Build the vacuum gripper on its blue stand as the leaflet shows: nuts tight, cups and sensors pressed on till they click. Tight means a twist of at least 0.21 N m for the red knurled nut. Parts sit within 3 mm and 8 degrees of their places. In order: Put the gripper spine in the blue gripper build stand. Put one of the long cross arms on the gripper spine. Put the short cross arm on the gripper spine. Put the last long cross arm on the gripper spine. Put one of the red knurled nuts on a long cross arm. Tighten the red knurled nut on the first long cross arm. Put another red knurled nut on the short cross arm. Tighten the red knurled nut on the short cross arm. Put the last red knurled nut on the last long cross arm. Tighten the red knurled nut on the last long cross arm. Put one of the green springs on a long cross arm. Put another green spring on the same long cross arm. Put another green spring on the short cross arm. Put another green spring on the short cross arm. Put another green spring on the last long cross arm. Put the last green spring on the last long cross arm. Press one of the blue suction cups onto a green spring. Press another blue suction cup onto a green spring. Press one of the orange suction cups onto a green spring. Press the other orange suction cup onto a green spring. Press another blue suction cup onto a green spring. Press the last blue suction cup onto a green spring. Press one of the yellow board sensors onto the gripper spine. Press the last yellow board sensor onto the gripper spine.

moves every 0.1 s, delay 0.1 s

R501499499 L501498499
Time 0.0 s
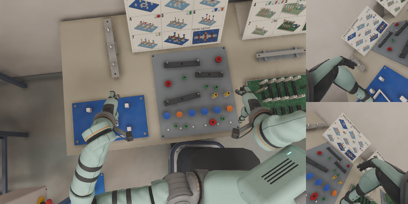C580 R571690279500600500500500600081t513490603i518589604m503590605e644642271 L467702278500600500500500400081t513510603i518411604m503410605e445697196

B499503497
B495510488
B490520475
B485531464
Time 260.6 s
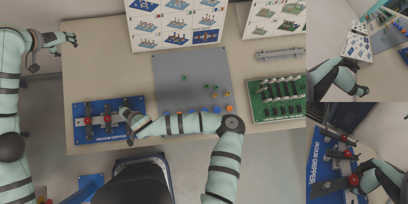C580 R471746277500600500425500566026t508519604i520558605m505557604e562688260 L425687328500600500421500438050t513492605i520429606m505429606e399662245

R501499499500470500500t501498500
R501499500499476500500t502499500
R500498500499489500500t503500500i500501500m500501500
R500498499500497500500t503500500m500501501
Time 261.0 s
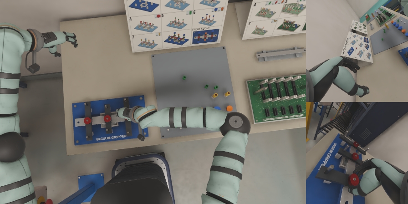C580 R471747277500600500405500530030t509517604i520560605m505560604e563681261 L425687328500600500421500438050t513492605i520429606m505429606e399662245

R500498498m500501501
hold
Rt501500500
Rt501502500i500498500m500497500
R501499499500502501500t501505500i500495500m500495500
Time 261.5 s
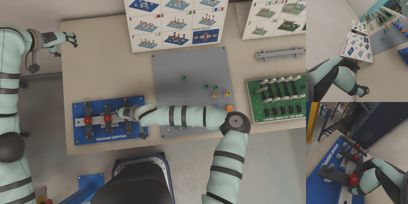C580 R471746277500600500404500528031t512517604i520561605m506561605e563681261 L425687328500600500421500438050t513492605i520429606m505429606e399662245

R501499498500503501500m500495500
R501498498500506500500t500504500i500495500m500495500
R500499499500510500500t501509498i499495499m500495498
R500499498500518500500t502521493i498489497m499489495
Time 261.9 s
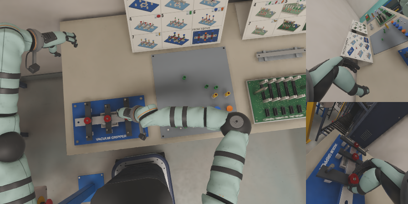C580 R471746277500600500406500533025t512520605i521558606m506557606e564682261 L425687328500600500421500438050t513492605i520429606m505429606e399662245

R501499498500527499500t504532486i497485494m499485492
R500498499500532500500m499486493
R499498499501533500500t508531487i498483494m499485493
R500498500501533500500
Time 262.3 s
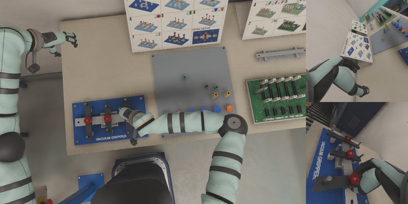C580 R471747277500600499428500570019t506524603i520555605m505555604e561689260 L425687328500600500421500438050t513492605i520429606m505429606e399662245

R500498500501533500500t514529488i497485495
R500498500500533500500t515527489i496488496m500485494
R501498499500533500500t517524491i496490497m500487495
R501498499500533499500t518522492i497491497m500488496
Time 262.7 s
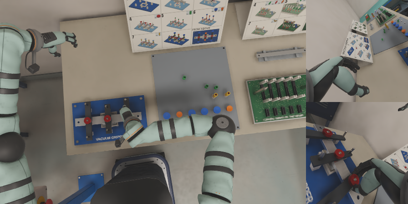C580 R471747277499600499470500596016t503525603i521554605m505554604e552695260 L425687328500600500421500438050t513492605i520429606m505429606e399662245

R499498498500532499500t519520494m500493498e470505503
R496498497501520499500t518516495i498490497m500498499
R495498497500507499500t509512497i499493498m500498499
Rt509509498i499494498m500498499
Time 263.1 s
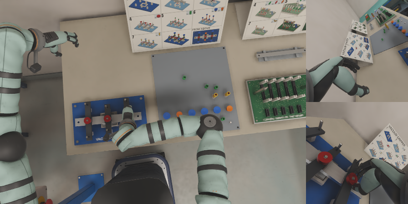C580 R473747277500600501506499600013t504527602i520554605m505550603e545696261 L426687328500600500421500438050t513492605i520429606m505429606e399662245

R495498498t509508498i499495498m500499499
R499498499500500500500t510507499
R499498498i499495499
Rt510510499i499493499m500496500
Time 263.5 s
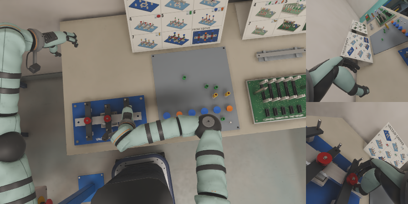C580 R473747277500600501507499600013t503527602i520555605m505550603e545696261 L426687328500600500421500438050t513492605i520429606m505429606e399662245

hold
hold
R499499499500500500500
hold
Rt510512498i498491498m500495499
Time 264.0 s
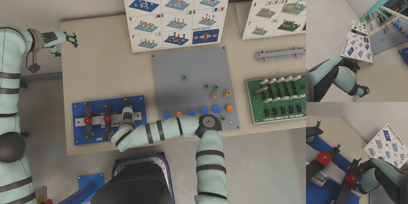C580 R473747277500600501507499600012t504527603i521554605m505549604e545696261 L426687328500600500421500438050t513492605i520429606m505429606e399662245

R499498498
Rt510511497m500496498
R496499497499499500500t509507498i499494498m500499499
R494499497t509498500i499501499m501507500
R495498497499497500500t508491502i500506500m501512501
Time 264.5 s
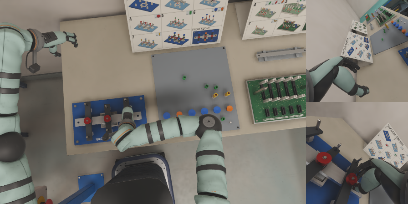C580 R473747277500600501506499600013t504527603i521555606m505550604e545696261 L426687328500600500421500438050t513492605i520429606m505429606e399662245

R495498497499493500500t509491502i500507500m501511501
R496499497499479500500t511491502i500506500
R499499498499463500500i499502500
R501499499500454500500t501499500e536485498
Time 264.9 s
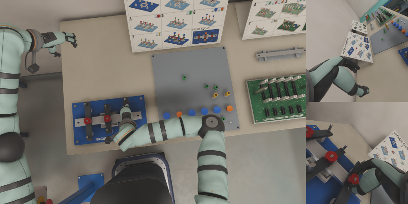C580 R471747277500600500483500598032t513517605i520562606m506561605e548696261 L425687328500600500421500438050t513492605i520429606m505429606e399662245

R503499499500452501500i500499500
R502498499499452501500
R501498499499454501500
R500498499500470501500t499501500
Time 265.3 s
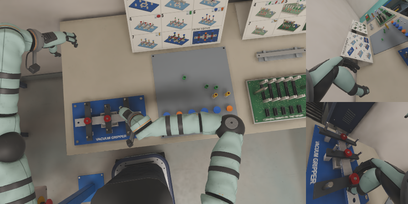C580 R472747277501600500417501556032t513517605i520561606m506561605e563686260 L426687328500600500421500438050t513492605i520429606m505429606e399662245

R499498500500489501500
hold
hold
hold
hold
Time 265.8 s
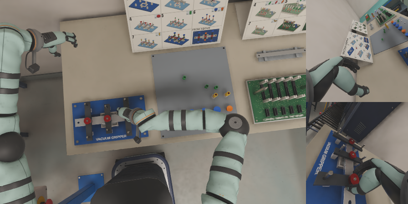C580 R471746277500600500412500547031t513518605i520561606m506561605e564685260 L425687328500600500421500438050t513492605i520429606m505429606e399662245

hold
R500499498
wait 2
R500498499500501500500t500503500i500497500m500497500
R499498500500503500500t500506500i500494500m500495500
R499498500501506500500t500506500i500494500m500495500
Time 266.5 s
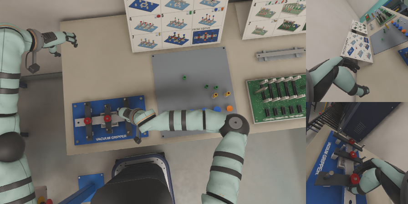C580 R471746277500600500412500548030t513518605i520560606m506561605e564685260 L425687328500600500421500438050t513492605i520429606m505429606e399662245

R500498499501510500500t500501500i500494500m500494500
R500498499500516500500t501508498i499496499m499497499
R500499499500520501500t502521493i498491497m499492496
R500499498500522500500t504531487i498486495m499488494
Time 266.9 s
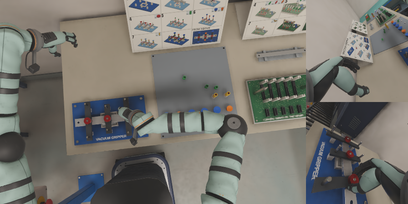C580 R471746277500600500421500562024t512520605i521556606m506557606e562688260 L425687328500600500421500438050t513492605i520429606m505429606e399662245

R500498499500523500500
R500498499501523500500t508529488i497485495m500487495
R500498499501522500500t510528489
R500498500500522500500t512526490e483505503
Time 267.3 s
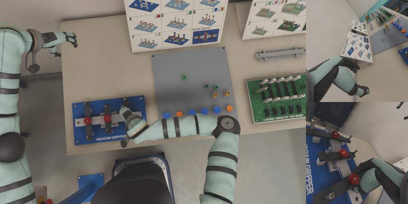C580 R471746277499600500450500587019t506524603i521555605m506557605e557694260 L425687328500600500421500438050t513492605i520429606m505429606e399662245

R500498500500522499500t514525491i497488496m498487495
R501498500500517499500t516522493i498490497m498488496
R501498500500511500500t518520494i498491497m498490496
R501498500500509500500t518519495i498492498m499491497
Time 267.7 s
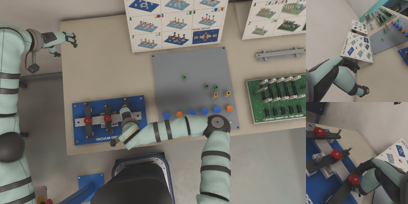C580 R471746277500600500474500596019t503524603i521554605m506556605e552695261 L425687328500600500421500438050t513492605i520429606m505429606e399662245

R501498499500509500500t518517496i497493498m499492497
R500498499500509500500t517516496i497493498
R499498499500508499500t516515497m500494498
R499498499500508499500t515514497m500496499
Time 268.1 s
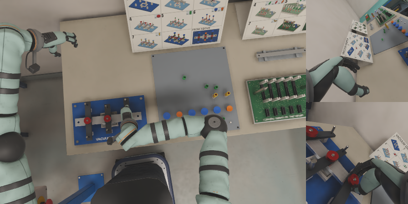C580 R471746277499600500486500599019t504523604i521555606m505555605e549696261 L426687328500600500421500438050t513492605i520429606m505429606e399662245

R497498498500508500500t515515496
R496498498500508500500m500499499
R496498498500508500500
R496498498500508500500
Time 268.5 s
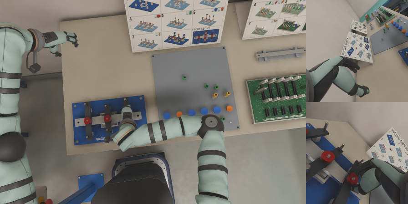C580 R472746277500600500498500600018t505524604i520555606m505553604e547697261 L426687328500600500421500438050t513492605i520429606m505429606e399662245

R496498498500507500500t515516496i498490497m500498500
R496498498500504500500t516517495
R497498498500502500500i498489496m500497499
hold
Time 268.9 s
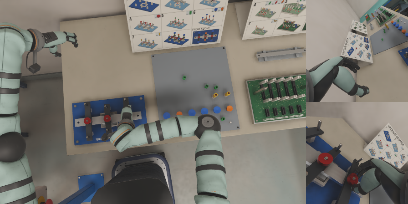C580 R472746277500600501507499600019t507523604i520556606m505554604e544697261 L426687328500600500421500438050t513492605i520429606m505429606e399662245

hold
R499498499500500500500t514519494i498488496m500495498
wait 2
Rm500496499
Rt511516495i498489497
R498499499t505507499i499496499m500498500
R497499499500499501500t500499500i500501500m500500499
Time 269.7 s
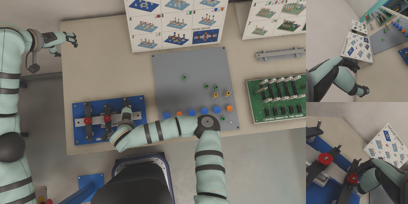C580 R472746277500600501507499600019t509523604i520556605m505554604e544697261 L426687328500600500421500438050t513492605i520429606m505429606e399662245

R497498499499497501500m500501500
R497498498499495500500t501499500i500502500m500502500
R498499498500481500500t501499500i500503500m500502500
R500499498500463500500t502496500i500505500m500504500
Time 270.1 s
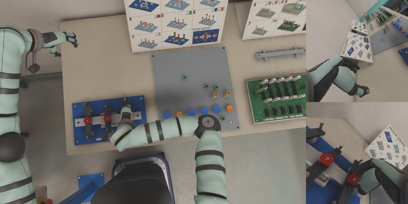C580 R471746277500600500499500600024t508520605i520558606m505556605e547697261 L425687328500600500421500438050t513492605i520429606m505429606e399662245

R501499498500454500500t503496500i500503500m501505500
R501499499500452501500t503497500m501505500e533482498
R501498499500452501500t502500500m501502501
R501498499499453501500
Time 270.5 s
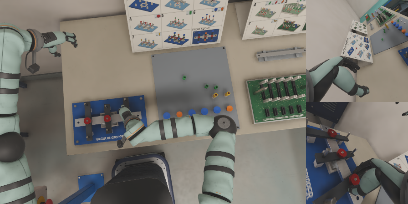C580 R471747277501600500435500576033t511516605i520561606m505562605e561690260 L425687328500600500421500438050t513492605i520429606m505429606e399662245

R500498499499468501500t501501500m500499500
hold
hold
R500498499500500500500
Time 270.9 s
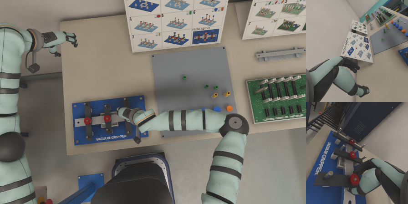C580 R471746277500600500412500547031t512517605i520561606m506561605e564686260 L425687328500600500421500438050t513492605i520429606m505429606e399662245

Rt500502500i500497500m500499500
R501499499500501500500t500505500i500494500m500495500
R501499500500503500500t500505500i500494500
R500499500500506500500t500505500m500495500
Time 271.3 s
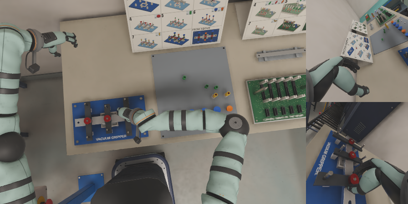C580 R471746277500600500413500549025t513520605i520558606m506558605e564686260 L425687328500600500421500438050t513492605i520429606m505429606e399662245

R500499499500509500500t500504499i500496499m500499499
R501498499500514500500t502517495i499491497m499494497
R500498499500519500500t504528489i498486495m499488495
R500499499501522500500t504523492i498488496m499490497
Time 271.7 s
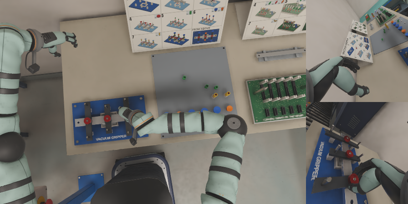C580 R471746277500600500423500563022t511522604i521556605m505556604e563688260 L425687328500600500421500438050t513492605i520429606m505429606e399662245

R500498499501523500500t505525491i497487496m500490497
R500498499500523500500t507527489i497485495m500489496
R499498500500522500500t509529487i497484494m500487494
R500498500501522500500t512528489i497485495
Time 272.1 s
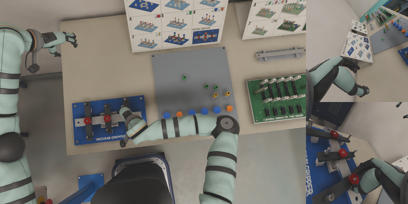C580 R471746277500600500449500586019t506524603i521555605m506556605e559692260 L425687328500600500421500438050t513492605i520429606m505429606e399662245

R501498500501523500500t514526490i497487496m499488495
R501498500500523500500t516525490i497489496m498489495
R500498499500523500500t517523492i497490497m498491497e480503502
R500498499500518499500t518521493i497491497m499492497
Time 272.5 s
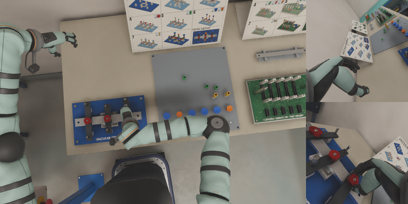C580 R471746277499600500480500598017t503524603i521554605m505555604e552696260 L425687328500600500421500438050t513492605i520429606m505429606e399662245

R499498499500512500500t519519493m500496498
R497498498500509500500t517517494m500499499
R495498498500508500500t516516495m500500501
R495498498500508500500t516515495
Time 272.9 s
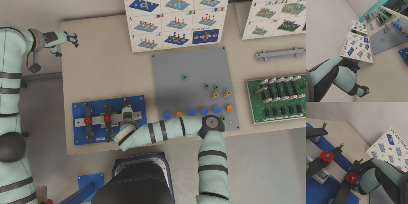C580 R473746277500600500498500600015t506526603i520555605m505551603e547697260 L426687328500600500421500438050t513492605i520429606m505429606e399662245

R495498498500507500500
R495498498500505500500m500499499
Rt509516496i499489497m500495498
Rt509515496
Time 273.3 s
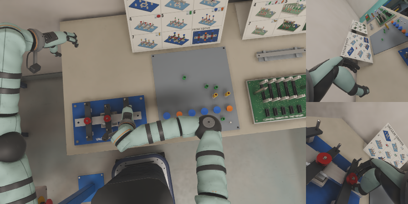C580 R472746277499600501507499600014t504526603i520555605m505551603e545697261 L426687328500600500421500438050t513492605i520429606m505429606e399662245

hold
Rt511514497i498490498
R496498497499500500500t511510498i498493498m501499500
R496497497t510501500i499500499m501505501
Rt509493502i500505500m501509502
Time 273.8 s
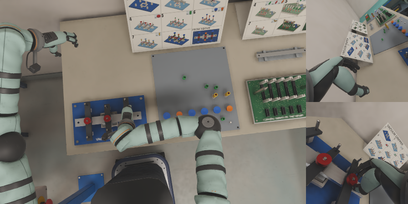C580 R472746277500600501507499600013t503526603i520554606m505551604e544697261 L426687328500600500421500438050t513492605i520429606m505429606e399662245

R496497498t509492502i500506500m500509501
R496496498t511493502i500506500
R498496498t509496500i500503500
R501490499
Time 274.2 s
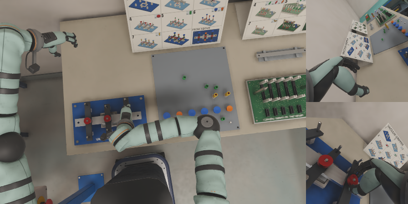C580 R471745277500600500507500600031t512518605i520561605m505561605e544697261 L425687328500600500421500438050t513492605i520429606m505429606e399662245

R503481500t501500500i500499500
R511473506500501500500t497501500
R521471513500503500500t497502500
R531480520500504500500
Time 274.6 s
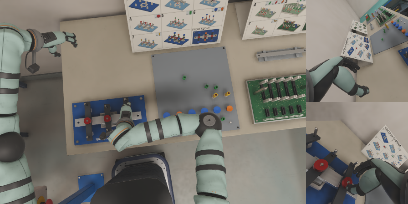C580 R474737279499600500509500600031t514517605i520561605m505561605e549690263 L425687328500600500421500438050t513492605i520429606m505429606e399662245

R538494526500505500500
R542503529500506500500
R543507529500506499500
R542508528500505499500
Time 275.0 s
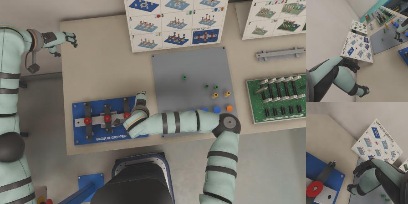C580 R491735291499600500517500599030t513518604i520560605m505561605e564689259 L425687328500600500421500438050t513492605i520429606m505429606e399662245

R541508528500505500500
R542509528501506500500
R542508529501506500500
R541508529500505500500
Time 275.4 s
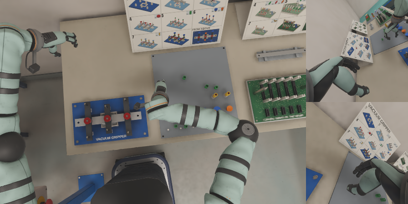C580 R508739303500600500524500597030t513518604i520560605m505561605e573689255 L425687328500600500421500438050t513492605i520429606m505429606e399662245

R541509528501505500500
R540509527501506500500
R538509526501506500500
R528510519501504500500
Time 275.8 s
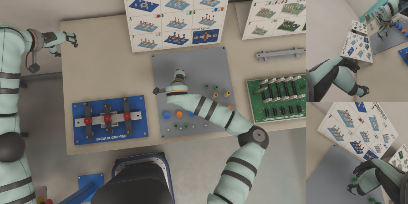C580 R526744316500600500532501595030t513518604i520560605m505561605e580688250 L426687328500600500421500438050t513492605i520429606m505429606e399662245

R516511510
R507507504
hold
hold
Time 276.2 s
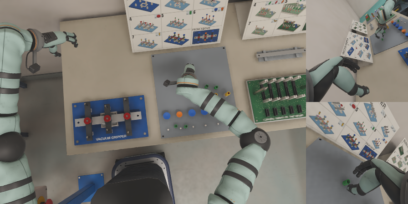C580 R535749323499600500535500594030t513518604i520560605m505561605e581690249 L426687328500600500421500438050t513492605i520429606m505429606e399662245

hold
R499498499500501500500
R499501499
R499508498
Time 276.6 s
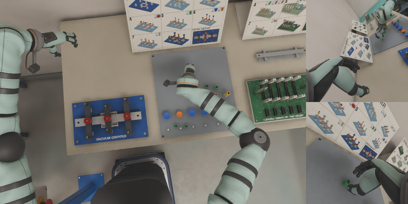C580 R535749323499600500536500593030t513518604i520560605m505561605e581690249 L426687328500600500421500438050t513492605i520429606m505429606e399662245

R499513498500500499500
R499514498
R499511499
R499505499
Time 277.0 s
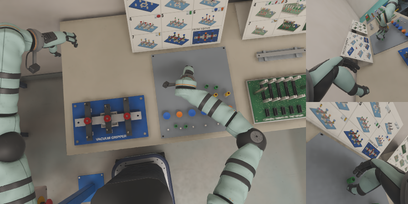C580 R535755322500600500536500593030t513518604i520560605m505561605e579693249 L426687328500600500421500438050t513492605i520429606m505429606e399662245

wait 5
R499498499
hold
hold
Rt500501500i500498500m500499500
Rt500505500i500495500m500495500
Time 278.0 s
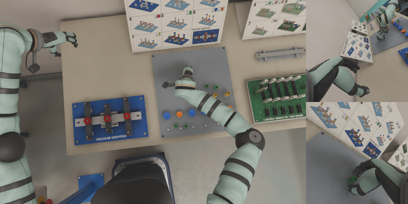C580 R535756322500600500536500593030t513518604i520560605m505561605e579694249 L426687328500600500421500438050t513492605i520429606m505429606e399662245

Ri500495500
Rt500504500i500495500m500495500
Rt500504500i500495500m500495500
Rt500504500i500495500m500495500
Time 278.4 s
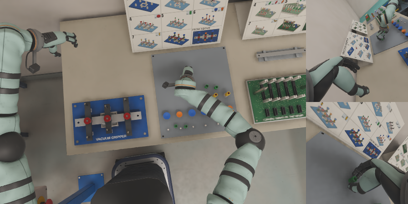C580 R535756322500600500536500593020t513523604i520554605m505556605e579694249 L426687328500600500421500438050t513492605i520429606m505429606e399662245

Rt500504500i500494500m500495500
Rt499504500i500495500m500495500
Rt499504500m500495500
Rt500505500
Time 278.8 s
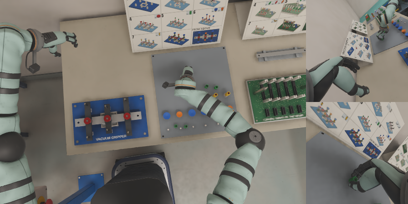C580 R535756322500600500536500593008t513527605i520548606m505549605e579694249 L426687328500600500421500438050t513492605i520429606m505429606e399662245

Rt500503499i499498499m500499499
Rt501506497i499496498m500498498
Rt501510496i499494498m500496497
Rt501509497i499495498m500496498
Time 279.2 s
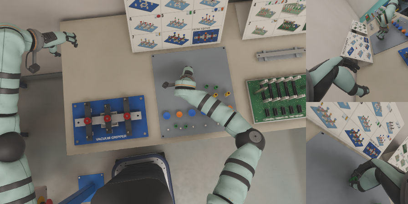C580 R535756322500600500536500593007t513529604i520547605m505548605e579694249 L426687328500600500421500438050t513492605i520429606m505429606e399662245

Rt501506498i499496499m500498499
hold
Ri499497499
R500497499
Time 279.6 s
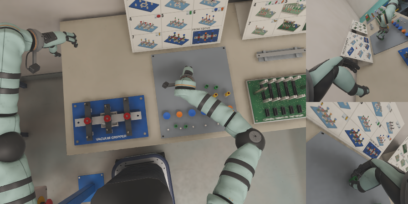C580 R535756322500600500536500593006t513529604i520547605m505548605e579694249 L426687328500600500421500438050t513492605i520429606m505429606e399662245

R499490498e500493503
R497481498
R485475495500498500500
R471472490500496500500
